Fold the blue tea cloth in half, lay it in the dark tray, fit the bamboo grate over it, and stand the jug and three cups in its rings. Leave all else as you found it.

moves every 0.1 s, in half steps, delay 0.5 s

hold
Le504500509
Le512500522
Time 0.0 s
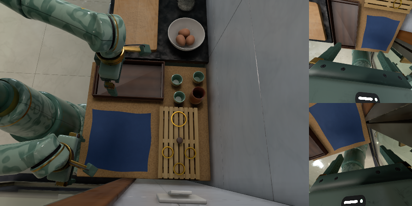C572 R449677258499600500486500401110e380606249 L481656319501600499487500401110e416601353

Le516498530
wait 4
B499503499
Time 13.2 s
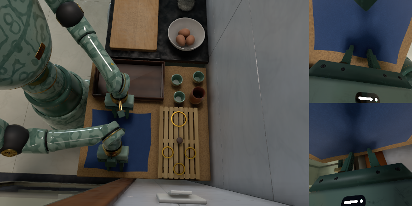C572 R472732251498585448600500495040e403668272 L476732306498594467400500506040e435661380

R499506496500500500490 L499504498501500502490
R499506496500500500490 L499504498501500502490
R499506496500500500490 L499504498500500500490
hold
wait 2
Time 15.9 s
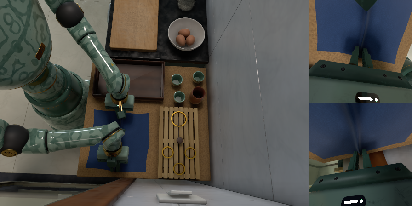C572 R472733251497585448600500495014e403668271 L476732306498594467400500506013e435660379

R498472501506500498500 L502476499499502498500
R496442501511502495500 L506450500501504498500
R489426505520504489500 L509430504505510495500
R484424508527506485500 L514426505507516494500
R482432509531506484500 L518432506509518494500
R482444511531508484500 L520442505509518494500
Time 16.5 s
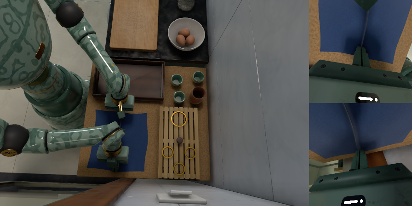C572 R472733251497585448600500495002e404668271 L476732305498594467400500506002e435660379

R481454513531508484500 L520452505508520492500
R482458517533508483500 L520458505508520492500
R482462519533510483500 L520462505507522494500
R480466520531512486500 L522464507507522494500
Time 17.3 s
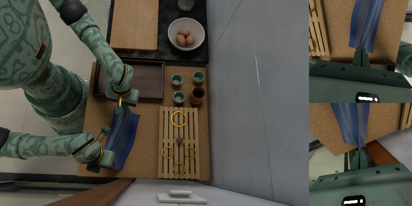C572 R466707255516597484597481482002e387673271 L483707307501597475405508529002e441657379

R483482536533516491500 L527480509507526494500
R482484540533516493500 L527484509507528494500
R483486544534518495500e481508530 L527486509509530494500
R484488548533520500500e484506533 L527486509508530492500
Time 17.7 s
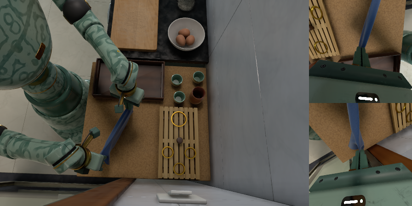C572 R462701261526597504592477468002e382675275 L488700308502598480412511546002e445652377

R485490554532520502500e483506531 L527490509506532492500
R484492558533520506500e483504529 L528492511507532494500
R486496564530520511500e487504528 L528494511507534496500
R488498565527520516500e491502527 L525496510507534496500
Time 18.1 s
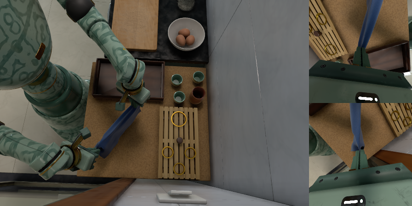C572 R458698269534591523586480452002e378677281 L494697309502599485424512563002e450646375

R489498567524520521500e497502521 L522500513507534494500
R489500569519518526500e504502515 L520502513505532495500
R491502569514516531500e512500507 L516504514506528498500
R493504566509516533500e518498497 L514506515504526499500
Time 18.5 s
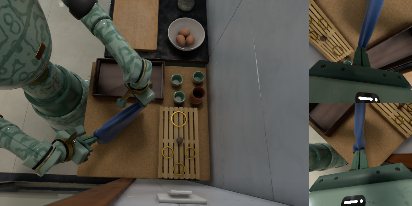C572 R456696280537585538577495437002e375677287 L499694311504599489441511580002e453640374

R494506564505514534500e520498474 L510508516504526499500
R496508563501512535500e529496459 L507510519502524499500
R495510561499512535500e537492453 L506512521502520499500
R497512561497512536500e545490465 L504516524502518499500
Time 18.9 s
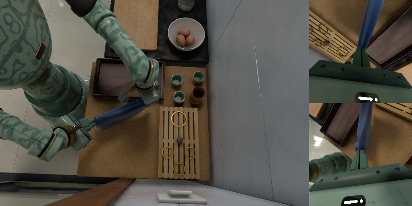C572 R454696295530584546567517427002e375678291 L504695314504600493463508592002e455636373

R497514559496512532500e544490486 L503516526502516501500
R499514552495510526500e538492494 L503516526502512501500
R498508532e524494496 L501510518500508500500
R499502511499502504500
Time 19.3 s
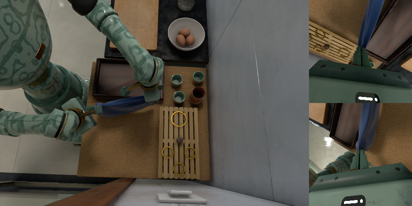C572 R454698308513588546552533422002e381677284 L506697317504600495480506598002e456636375

hold
hold
hold
L500500500
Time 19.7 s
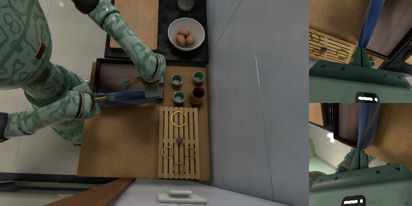C572 R454700319498590543539540417002e388675282 L507700322503600496490504599002e457638377

hold
hold
hold
hold
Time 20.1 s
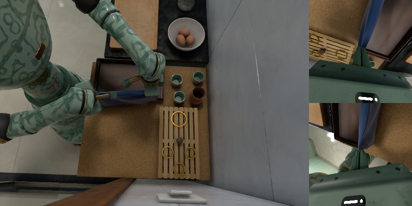C572 R453701320497590542538540417002e389675282 L507700323503600496491505600002e457639378

hold
hold
hold
hold
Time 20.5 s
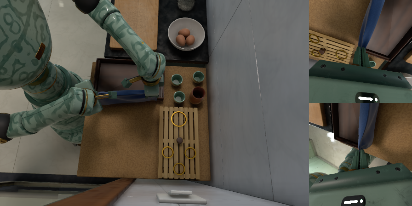C572 R453701320497590542538540417002e389675282 L507700322503600496491505600002e457639378

hold
R501510527498506507500 L501510518502504501500
R500524556495512514500 L502524539502508501500
R502534570494514510500e503506559 L502536553502508501500
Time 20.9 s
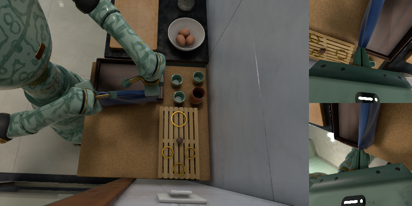C572 R453701320497590542538540417002e389675282 L507700322503600496491505600002e457639378

R500538572495516503500e488506565 L501540560502508501500
R499540568495518497500 L499540560502506501500
R500540562496518493500 L499540558502504501500
R499542558496518491500 L500542556
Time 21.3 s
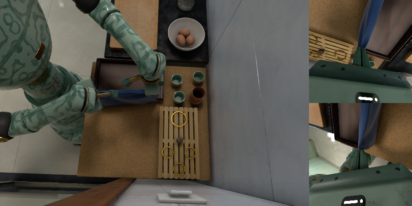C572 R454703326494591541532541415002e391675286 L508703326502600497494503600002e457641381

R501542558497518490500 L502542555502502501500
R500542556497516490500e485502512 L502542553502502501500
R500540554499514490500e497502497 L501538551
R499538550500512492500e502500499 L499538552502502499500
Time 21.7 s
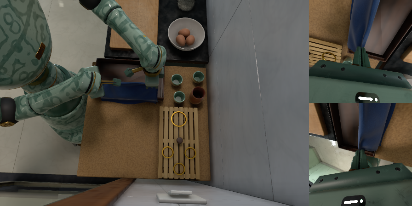C572 R454711339497592539522538410002e389676295 L508711337501600498498502600002e456646388

R501538549500508494500e509498504 L501536549
R500534548501506496500e512496507 L500534548
R500528539e518496506 L501530541
R500516523e513498501 L500516525
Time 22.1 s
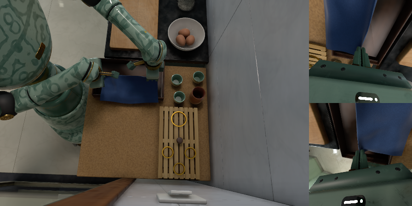C572 R455721352508593535513534407002e386676300 L509721350500600500499500600002e455651397

hold
R498500501
hold
hold
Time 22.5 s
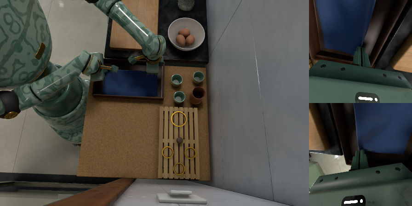C572 R455728362512593535510534406002e389676302 L509728360500600500500500600002e454654403

L500500500
R500500500500500500520 L500500500500500500520
hold
hold
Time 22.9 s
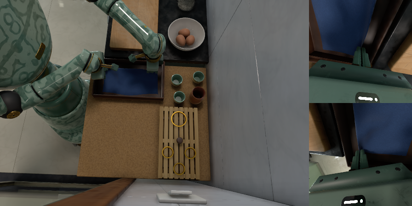C572 R455729363512593535510534407002e389676302 L509729361500600500500500600002e454654404

hold
R501484502e505500495 L499486502
R500460506e508498498 L500462508
R503436503498500501524e510496499 L499438511
R511420493e518496497 L495420512
